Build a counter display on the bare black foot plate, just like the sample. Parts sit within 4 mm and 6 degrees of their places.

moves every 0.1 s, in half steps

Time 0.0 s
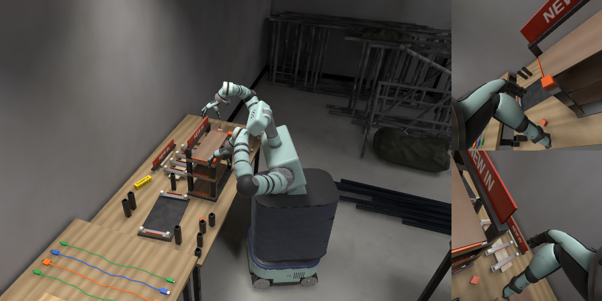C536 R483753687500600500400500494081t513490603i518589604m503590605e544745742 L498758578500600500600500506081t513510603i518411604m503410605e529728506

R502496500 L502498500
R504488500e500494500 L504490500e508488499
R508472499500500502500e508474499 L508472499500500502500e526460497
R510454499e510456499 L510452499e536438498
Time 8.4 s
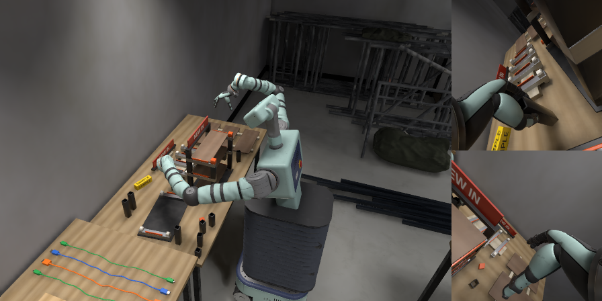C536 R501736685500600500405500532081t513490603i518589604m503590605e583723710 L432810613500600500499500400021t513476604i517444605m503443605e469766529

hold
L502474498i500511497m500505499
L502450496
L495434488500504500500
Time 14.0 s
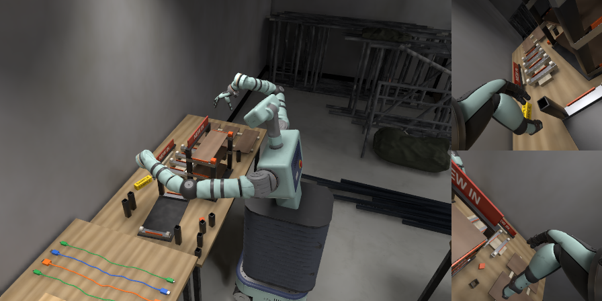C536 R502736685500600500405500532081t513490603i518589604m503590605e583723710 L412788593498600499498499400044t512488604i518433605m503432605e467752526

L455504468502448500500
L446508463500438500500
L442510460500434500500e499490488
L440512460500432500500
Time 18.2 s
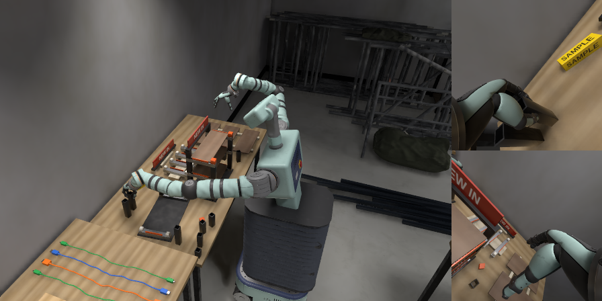C536 R502735685500600500405500532081t513490603i518589604m503590605e583723710 L381810574500600500590500457020t513476604i517444605m503443605e468757531

L506472497
L506444497
L506414497
L507392493e495444488
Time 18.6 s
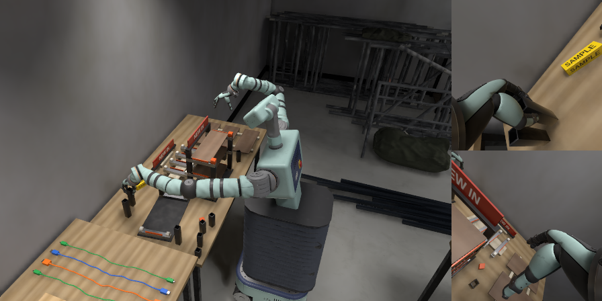C536 R501736685500600500405500532081t513490603i518589604m503590605e583723710 L381800574500600500590500457020t513477604i517444605m503444605e467752528

L513380487500498500500
L516382478
L521400464500496500500
L525426451500492500500
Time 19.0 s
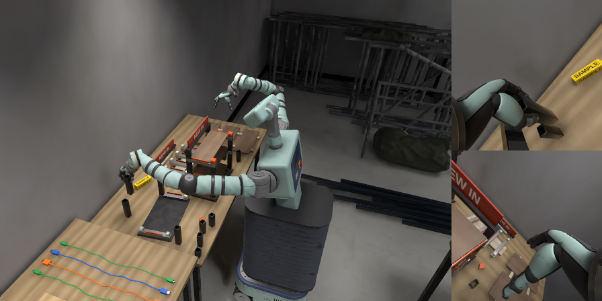C536 R502735685500600500405500532081t513490603i518589604m503590605e583723710 L383778571499600500591500458020t513477604i517444605m503444605e467740520

L525458453502492498500
L522484458502494498500
L527506447500494500500
L535518430500490500500
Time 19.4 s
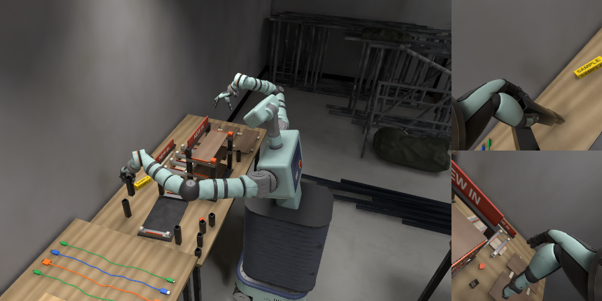C536 R501736685500600500405500532081t513490603i518589604m503590605e583723710 L389772559500600500593500464020t513477604i517444605m503444605e470738506

L542532415500488500500
L545546407500486498500
L547558405500486498500e542504421
L544562413500488500500
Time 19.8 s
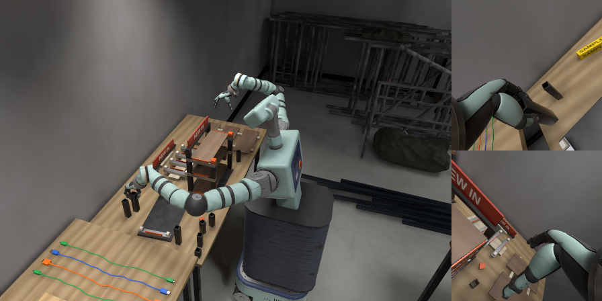C536 R501735685500600500405500532081t513490603i518589604m503590605e583723710 L398782540500600500596500473020t513477604i517444605m503444605e479739487

L532564439500492500500
L519562464500496498500
L509540485500498498500
L504516496
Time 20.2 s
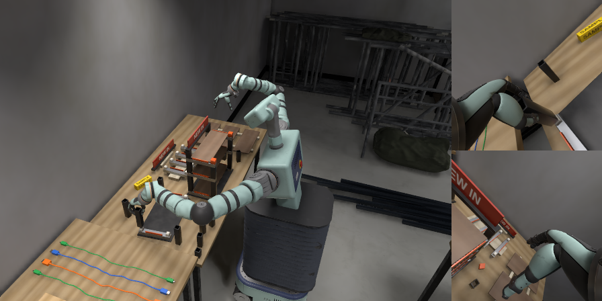C536 R501735685500600500405500532081t513490603i518589604m503590605e583723710 L402795531500600500597500477020t513477604i517444605m503444605e484741480

L504502500
hold
L502496500
hold
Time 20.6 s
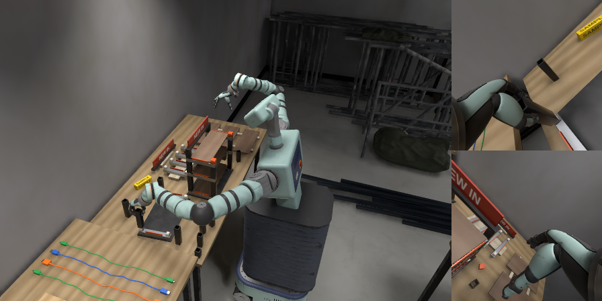C536 R501735685500600500405500532081t513490603i518589604m503590605e583723710 L402796531500600500597500477020t513477604i517444605m503444605e484742480

hold
hold
hold
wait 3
L502496502
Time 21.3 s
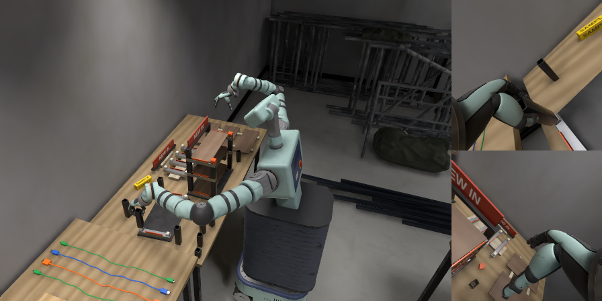C536 R501735685500600500405500532081t513490603i518589604m503590605e583723710 L402796531500600500597500477020t513477604i517444605m503444605e484742480

hold
hold
L502494500
hold
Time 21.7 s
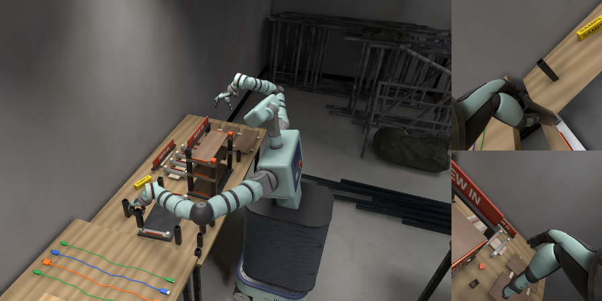C536 R501735685500600500405500532081t513490603i518589604m503590605e583723710 L402796531500600500597500477020t513477604i517444605m503444605e483742480

L502498500
L502502502500498498500
L502504502
L502506502
